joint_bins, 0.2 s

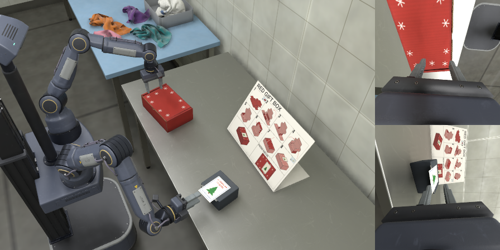R joints 39 38 -34 96 -77 -83 -56, 467 -542 882, 96 22 -17, 17 4 99, 30. L joints -21 40 -8 72 -15 73 -70, 548 111 932, 1 0 -100, -100 0 -1, 60. Torso joints 423. Base. Camera 139 -1249 2127, 27 63 -72, 90 -43 -3

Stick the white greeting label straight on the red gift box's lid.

124 137 133 123 135 134 125 61 128 128 128 128 128 128 128 139 128 128 128 128
